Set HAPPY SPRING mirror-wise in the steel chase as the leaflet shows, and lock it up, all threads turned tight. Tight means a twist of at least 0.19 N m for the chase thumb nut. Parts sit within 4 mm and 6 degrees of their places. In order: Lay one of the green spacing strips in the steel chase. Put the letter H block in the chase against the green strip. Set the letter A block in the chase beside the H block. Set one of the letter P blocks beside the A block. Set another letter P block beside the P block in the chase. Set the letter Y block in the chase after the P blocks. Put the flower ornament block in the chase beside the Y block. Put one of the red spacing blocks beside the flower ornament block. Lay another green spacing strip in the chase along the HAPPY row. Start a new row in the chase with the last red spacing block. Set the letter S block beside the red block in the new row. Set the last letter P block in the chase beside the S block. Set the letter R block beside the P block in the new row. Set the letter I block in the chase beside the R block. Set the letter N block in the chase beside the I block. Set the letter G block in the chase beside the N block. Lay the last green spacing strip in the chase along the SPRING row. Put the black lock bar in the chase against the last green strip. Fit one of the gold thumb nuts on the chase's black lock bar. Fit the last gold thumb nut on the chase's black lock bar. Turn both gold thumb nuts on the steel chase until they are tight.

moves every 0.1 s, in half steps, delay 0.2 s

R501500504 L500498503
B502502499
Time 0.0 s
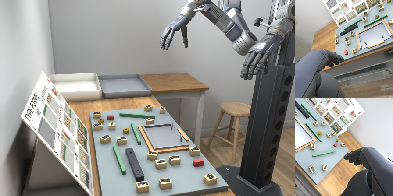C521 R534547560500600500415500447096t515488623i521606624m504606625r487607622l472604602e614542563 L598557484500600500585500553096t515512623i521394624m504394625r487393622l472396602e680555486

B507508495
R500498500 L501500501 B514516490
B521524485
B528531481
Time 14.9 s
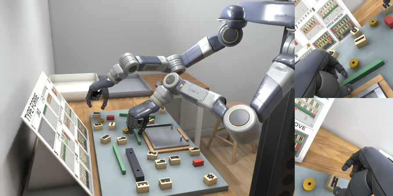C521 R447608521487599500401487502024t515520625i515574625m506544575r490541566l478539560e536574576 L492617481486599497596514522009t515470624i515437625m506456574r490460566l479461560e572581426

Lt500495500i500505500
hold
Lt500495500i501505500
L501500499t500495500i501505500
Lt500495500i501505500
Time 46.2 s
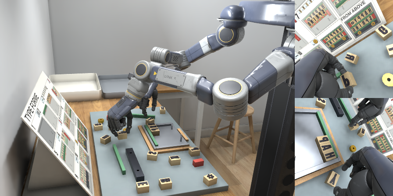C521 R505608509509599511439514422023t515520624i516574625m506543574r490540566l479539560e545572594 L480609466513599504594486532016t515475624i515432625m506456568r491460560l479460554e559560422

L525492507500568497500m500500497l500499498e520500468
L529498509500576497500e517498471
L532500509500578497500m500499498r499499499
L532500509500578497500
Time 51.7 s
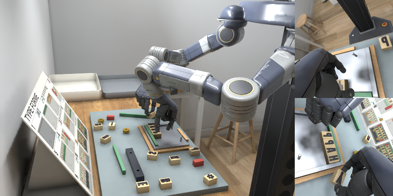C521 R506606506506599513455515412015t515525624i515568625m507543567r490540560l479539554e543570593 L518606467484598489429481432023t515480624i515427625m506457574r490459564l478460558e563557414

R515498454503420500500m500500497l500501498 L531500448510422499500r500501501e595538444
R515498454503418500500 L531500448510422502500r500501501e603544456
R516500456503418500500m500501498r499501499l500501499 L531498448510422505500e608548470
R516500456503418500500 L531498448510422505500e610550484
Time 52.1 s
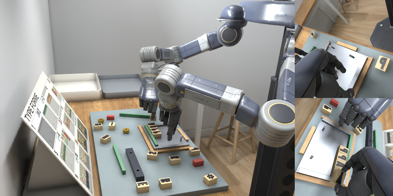C521 R508605497498598518510518402015t515525624i515568625m507543564r490540557l479540552e534564585 L525606455491599490480489403023t515480624i515427625m506457574r490459566l479460559e582567400

R515498457501418501500 L532500449508422506500e611548497
R515498457501418501500m500501500r500502499l500501499 L532500449507422507500
R515500457503420503500 L531498451504422507500
R513500458501420504500e483470413 L531498451502420509500
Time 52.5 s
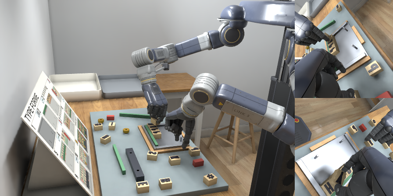C521 R511606486487598515565520427016t515525624i515568625m507544563r490541557l478541551e526559569 L531607444492599492539496408023t515480624i515427625m506457574r490460566l479460559e607578396

R515498460501418504500e489468413 L531500451502420509500
R515500460501418504500e497472413 L532500452501422510500
R512502462500424503500e503478419 L532500452498422510500
R510504467500432503500e508482431 L531500451497422508500
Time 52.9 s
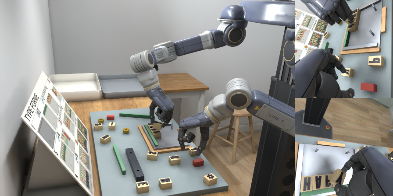C521 R514605476478597505595523478016t515525624i515568625m507545563r490543556l478542551e522553550 L538606432490599490584502447024t515480624i515427625m506457574r490460566l479460559e628589405

R508508476500450503500e508490449 L529500452495420507500e533528570
R505508488500470503500 L531500453495422507500e528504526
R503504497499486501500 L529504458493426507500e521488484
L526506460493434504500e506484471
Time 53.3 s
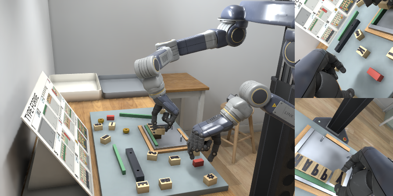C521 R515607469476597495595524521016t515525624i515568625m507545563r490543556l478542551e523549535 L544606421491598483599509504024t515480624i515427625m506457574r490460566l479460559e640597423

L517506471494452503500e496486471
L511508482496472501500e493488474
L507506493497486500500e494494484
hold
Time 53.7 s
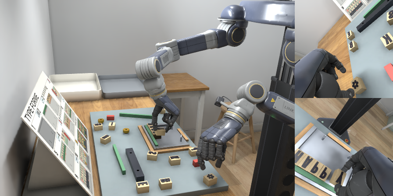C521 R516607469476597493594525525016t515525624i515568625m507545563r490543556l478542551e523549534 L548607413497597476589514544024t515480624i515427625m506457574r490460566l479460559e643594419

L501498501
hold
hold
hold
hold
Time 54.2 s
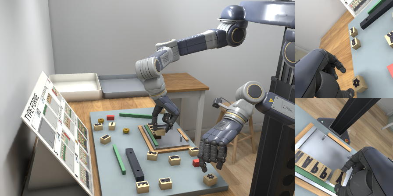C521 R516607469476597493594525525016t515525624i515568625m507545563r490543556l478542551e523549534 L549608412498597475587514547024t515480624i515427625m506457574r490460566l479460559e642593417

L501500504
R501498504
L501498504
hold
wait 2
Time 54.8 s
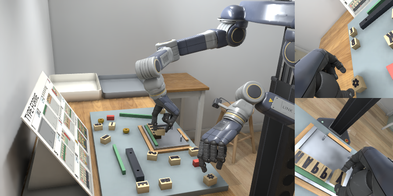C521 R516607469476597493594525525016t515525624i515568625m507545563r490543556l478542551e523549535 L549608413498597475587514547024t515480624i515427625m506457574r490460566l479460559e642594417

R500508503501500499500 L500510503e503494492
R500516503502502496500 L501520504e511486482
R500520503 L503526503e513478472
R500520503 L503528500e510476467
R498518504 L501524501e504480472
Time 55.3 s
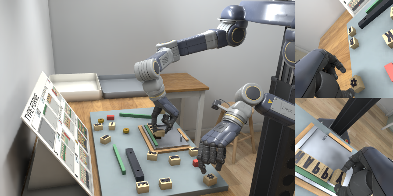C521 R515609469477597494594523524016t515525624i515568625m507545563r490543556l478542551e524550534 L549610413498597475587514547024t515480624i515427625m506457574r490460566l479460559e643592415

R498516504 L503516503e501484480
R500510506 L501508504e498488483
R500506506 L501504501e495490483
Le496494490
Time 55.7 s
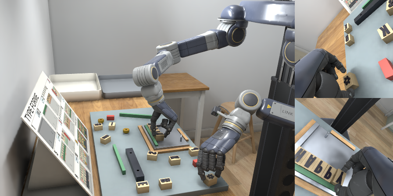C521 R515613470478597494594522524016t515525624i515568625m507545563r490543556l478542551e524551534 L549616413498597475587514547024t515480624i515427625m506457574r490460566l479460559e645587409

R500502503 L501498501
hold
hold
R501498504t500509498i502490498 Lt500496500i500503500
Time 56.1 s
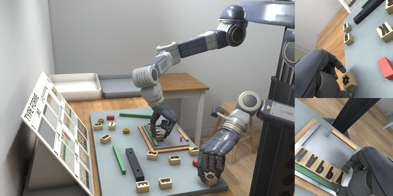C521 R514614470478597494594523524016t515525624i515568625m507545563r490543556l478542551e524552534 L549616413498597475587514547024t515480624i515427625m506457574r490460566l479460559e644586407

Rt500503499i501497499 Lt500495500i500504500
R501496501t500499500i500501500 Lt500495500i500504500
R501492501t500498500i499502500 Lt500496500i500504500
R501486501t500497500i499503500 Lt500496500i500505500
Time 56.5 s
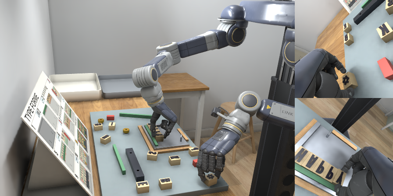C521 R514614470478597494594522524017t515525624i515568625m507545563r490543556l478542551e524552534 L549616413498597475587514547020t515477624i515429625m506457574r490460566l479460559e644586407

R503482503t500496500i500503500 Lt500497499i500503499
R503476503t500497500i500503500m500499502r500499501l500499501 Lt501493498i501508498m500500498r500499498l500500499
R501470504m500499505r500499502 Lt501488497i502512497m500500497r500500497l500500497
R497476511501510499500i500501500m500498507r500498506l501498505 L501490501i501511497m500500497e495494491
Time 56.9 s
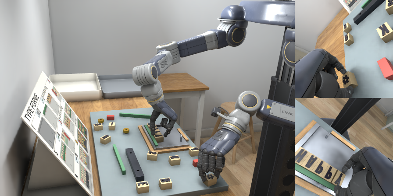C521 R515612470478597494594523524022t515522624i514571625m507545563r490543556l478542551e524551534 L549616413498597475587514547017t515475625i515431626m506457574r490460566l479460559e644586407

R492486524502522496500m500499507r500499504l501499504 L501480504t501487497i501512497m500500497r500500497e488490484
R482492543500542492500m500500506r500497504l501499506 L498464507500502500500m500500497r500500497l501499498e479498486
R474494561499562487500r500498503 L494454514m500500497l501499498e468508494
R469496573498574486500r500499503l500499504 L481460536499504501500m500500497r500500497l501499498
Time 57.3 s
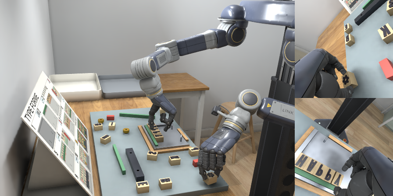C521 R514607472479598497596521517023t515520624i515573625m507543570r490541561l478540555e523550537 L549614413498597475587514547015t515475624i515432625m507457571r490460563l479460556e643585405

R466496579495578486500l500500502e506528605 L469472558499506501500m500500497l500500498
R466498582494580487500r500501502l500500501e515528613 L456484577499510501500
R466498582494582487500e530532613 L444494591498512504500m500500497r500499497l500500498
R467500583489582488500m500500501e543538610 L441500599498512504500
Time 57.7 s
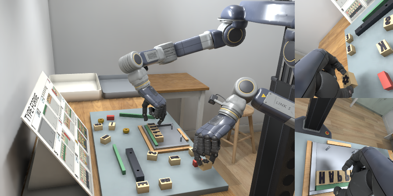C521 R507606487489599504593511465023t515520624i515574626m507544573r490539564l478539559e523555557 L545606420496597475588515544015t515474624i515432625m507457567r490460560l479459554e632588405

R469500582488580489500e557540605 L441500602500512503500e398512536
R469500582488580492500r500500501e569542597 L441500602500514503500m500499499r500499499l500499499e398502533
R469500582486580494500e578544586 L441500599498514504500e401494533
R472504576486576496500e583544571 L447502591498512504500e413488532
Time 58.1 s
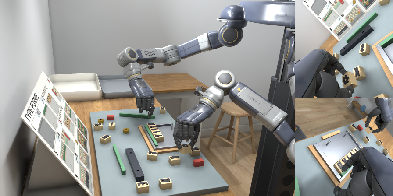C521 R500606505500600499555499417023t515520624i515574626m507543574r490540565l478539559e532563582 L532606440493597475592516536015t515474624i515432625m507457564r490459557l479459552e611594413

R475508568487568498500e581542554 L453506580498510504500t500487497m500499499r499499499e430486530
R485512549492550500500e561532531 L467508556500508503500
R491512529496530501500 L481506533501506501500
R497506511499514501500 L492502512
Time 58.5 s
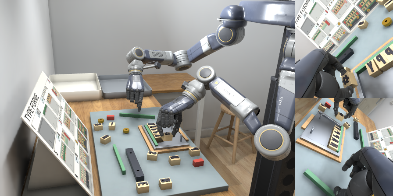C521 R494607519501599490507490401023t515520624i515574626m507543574r490540566l478539559e550573598 L520606458489596474594518529016t515474624i515432625m507456563r490458556l478458551e591591420

L500500503
hold
hold
hold
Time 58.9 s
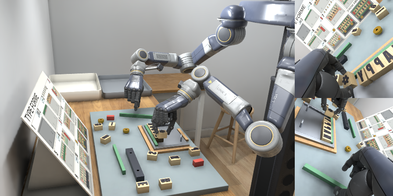C521 R491609525498599486487486402023t515520624i515574626m507543574r490540566l478539559e555576600 L516607465488596475595519526016t515474624i515432625m507455562r490458556l478458551e588591422

hold
R503500497 L503500497
L502500496
R503498497
hold
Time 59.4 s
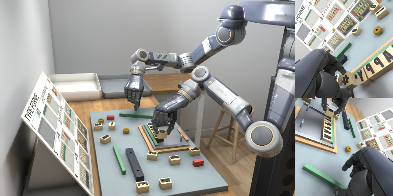C521 R491609525498599486487486402023t515520624i515574626m507543574r490540566l478539559e555576600 L516608465488596475595519526016t515474624i515432625m507455562r490458556l478458551e588591422

hold
hold
L503506497501500501500
L503514494
L502520496
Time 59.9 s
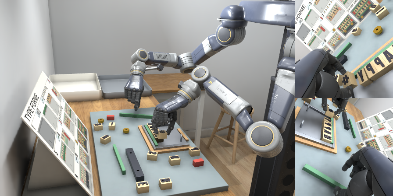C521 R491609525498599486487486402023t515520624i515574626m507543574r490540566l478539559e555576600 L516608464488596475595519526016t515474624i515432625m507455562r490458556l478458551e588591422

L500520500
L499520501
L499516501
L498510504
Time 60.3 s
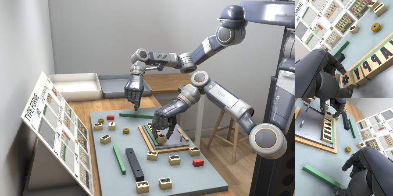C521 R492609525498599486487486402023t515520624i515574626m507543574r490540566l478539559e555576600 L516612464487596476595519526016t515474624i515432625m507455562r490458556l478458551e591592422

L500506506
L501504504
hold
hold
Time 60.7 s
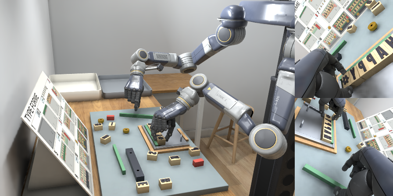C521 R491609525498599486487486402023t515520624i515574626m507543574r490540566l478539559e555576600 L515614465487596475595519526016t515474624i515432625m507455562r490458556l478458551e591593423

hold
L501500499t501493499i501506499
L501498499t500501500i500501500
L501496499t500501500i500498500
L501492499t500502500i500497500
L503486500t500503500i500496500
L503482500
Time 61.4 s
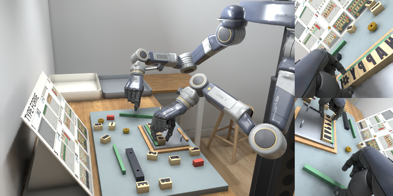C521 R491609525498599486487486402023t515520624i515574626m507543574r490540566l478539559e555576600 L515614465487596476595519526019t515476624i515431625m507455562r490458556l478458551e591593423

L503476500t500503500m500501503r500501502l500501501
L501472499m500502507r500501504l501503503e482488495
L501476499i500499500m500501508l501502505
L503484497m500501507r500501506l500501503
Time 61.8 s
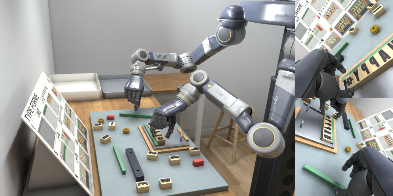C521 R492609525498599486487486402023t515520624i515574626m507543574r490540566l478539559e555576600 L515611465487596476595519526023t514479624i515427625m507455563r490458556l478459551e589592423

L509490492m500500505l500500502
L516490482503500500500r500501505l500500502
L537494461508498500500r500500502
L557500441511498501500m500500501r500500502l501500502
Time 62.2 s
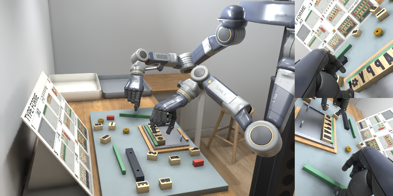C521 R491609525498599486487486402023t515520624i515574626m507543574r490540566l478539559e555576600 L516607464487596476595519526023t514480624i515426625m507457572r490460563l478461556e588591422

L563500432511496501500
L561498434511496501500l500500502e606518486
L559498434513496502500l500500502e594490455
L562502431513496502500e589452417
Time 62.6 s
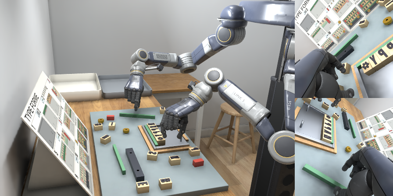C521 R492609525498599486487486402023t515520624i515574626m507543574r490540566l478539559e555576600 L526606454487598482594518529024t514480624i515426625m507457574r490460566l479461558e606596418

L566508427513496499500e601430409
L557512441511496498500e594442443
L540512461507498499500
L521508481504498499500
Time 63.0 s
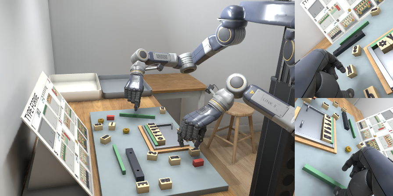C521 R491609525498599486487486402023t515520624i515574626m507543574r490540566l478539559e555576600 L537606442486598490593517532024t514480624i515426625m507457574r490460566l478461560e628588404

R501500501
hold
L501500499
hold
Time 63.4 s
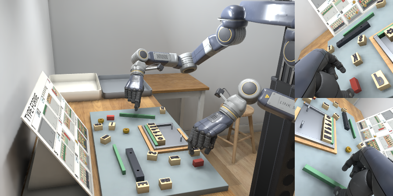C521 R492609525498599486487486402023t515520624i515574626m507543574r490540566l478539559e555576600 L544609434486599495593514535024t514480624i515426625m507457574r490460566l478461560e638583401

hold
L501508499
L500518500
L503526500
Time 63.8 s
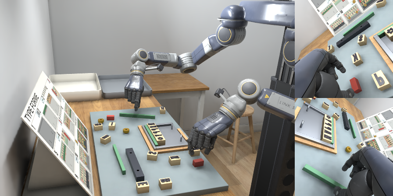C521 R492609525498599487487486402023t515520624i515574626m507543574r490540566l478539559e555576600 L544609434487599495593514535024t514480624i515426625m507457574r490460566l478461560e638583401

L503528500
L503524500
L501518501
L501512501
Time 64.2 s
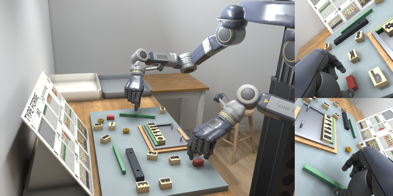C521 R492609525498599487487486402023t515520624i515574626m507543574r490540566l478539559e555576600 L544614434487599495593514535024t514480624i515426625m507457574r490460566l478461560e640582401

hold
L501500499
hold
L503500500
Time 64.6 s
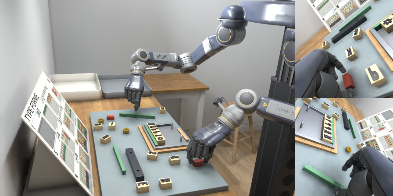C521 R492609525498599487487486402023t515520624i515574626m507543574r490540566l478539559e555576600 L544617434487599495593514535024t514480624i515426625m507457574r490460566l478461560e640582401

hold
Lt500497500i500502500
Lt500495500i500504500
Li500504500
Lt500496500i500504500
Lt500496500i500504500
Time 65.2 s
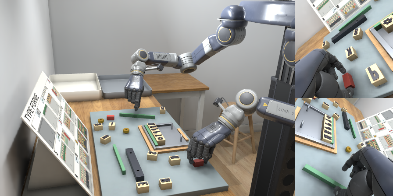C521 R492609525498599487487486402023t515520624i515574626m507543574r490540566l478539559e555576600 L544617434487599495593514535020t515478624i515428625m507457574r490460566l478461560e640582401

Lt501500500i500501500
Lt501495499i501505499m500500499r500500499l500500499
Lt501490498i501510498m500500497r500500497l501500497
Lt501487497i502512497
L501492499m500500497r500500497l501499497
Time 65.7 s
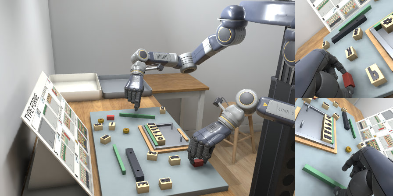C521 R492609525498599487487486402023t515520624i515574626m507543574r490540566l478539559e555576600 L544617434487599495593514535016t515475624i515431625m507457573r490460565l478461559e640582401

L503482500t501487497i502513497m500500497r500500497l501499497
L498468504m500500497
L492454510499500501500m500500497r500500497l500500498
L478458523498502504500i501512497m500500497r500499497l500500498
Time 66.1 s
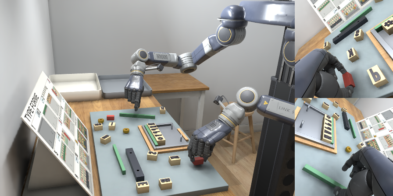C521 R492609525498599487487486402023t515520624i515574626m507543574r490540566l478539559e555576600 L544614434487599495593514535015t515474624i516432625m507457569r490460561l479460555e640582401

L461472540498504507500
L442484561495506510500m500500497r500499498l500499498
L427494574495508512500
L427502574496510514500e418528544
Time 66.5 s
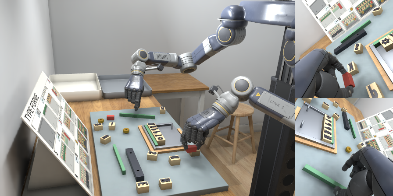C521 R492609525498599487487486402023t515520624i515574626m507543574r490540566l478539559e555576600 L537607441483598494593518532015t515474624i515432625m507457566r490459558l479460553e630587404

L434506567496508514500m500499498r500499499l500499499e429516535
L451506550498506510500e449510527
L469506531498504507500e469504517
L485502513m500499500r499499499
